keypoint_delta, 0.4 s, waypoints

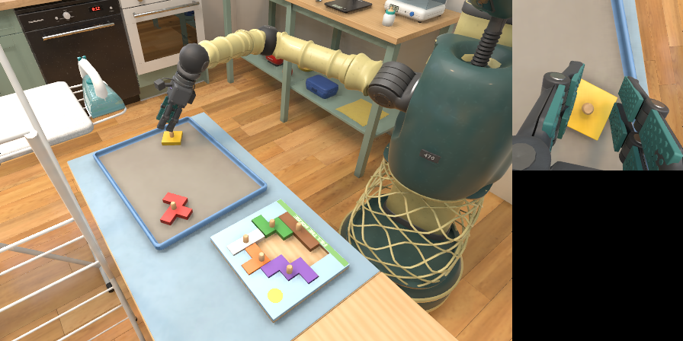R -292 649 956, -48 87 -13, -25 0 97, 39. Base. Camera 732, 0 67 74, 100 0 0

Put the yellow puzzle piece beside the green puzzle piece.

R499502500499499501500499501 B500500500
